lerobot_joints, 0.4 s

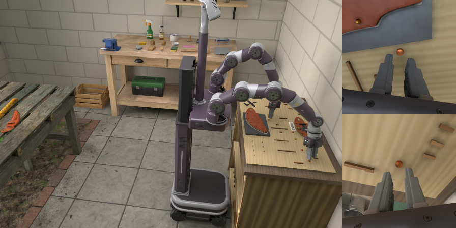R joints 10 51 17 58 -11 48 57, 601 -320 55, 10 -17 -98, 87 50 1, 22. L joints -14 30 18 101 0 30 -6, 439 95 53, 0 0 -100, 35 94 0, 22. Torso joints 690. Base. Camera -7 -1654 1097, -12 84 -53, 99 15 1
{"right_j1.pos": 10.2, "right_j2.pos": 50.8, "right_j3.pos": 16.7, "right_j4.pos": 57.6, "right_j5.pos": -11.3, "right_j6.pos": 47.8, "right_j7.pos": 56.9, "right_grip.pos": 23, "left_j1.pos": -14.0, "left_j2.pos": 29.8, "left_j3.pos": 18.0, "left_j4.pos": 101.5, "left_j5.pos": -0.3, "left_j6.pos": 30.4, "left_j7.pos": -6.0, "left_grip.pos": 23, "t1.pos": 690.3, "forward.pos": 0.0, "left.pos": 0.0, "turn_left.pos": 0.0}

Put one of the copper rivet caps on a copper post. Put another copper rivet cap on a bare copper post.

{"right_j1.pos": 10.3, "right_j2.pos": 54.2, "right_j3.pos": 16.9, "right_j4.pos": 55.6, "right_j5.pos": -11.6, "right_j6.pos": 46.0, "right_j7.pos": 57.3, "right_grip.pos": 23, "left_j1.pos": -13.9, "left_j2.pos": 32.5, "left_j3.pos": 19.7, "left_j4.pos": 100.7, "left_j5.pos": -0.3, "left_j6.pos": 26.9, "left_j7.pos": -5.9, "left_grip.pos": 23, "t1.pos": 690.4, "forward.pos": 0.0, "left.pos": -0.1, "turn_left.pos": 0.0}
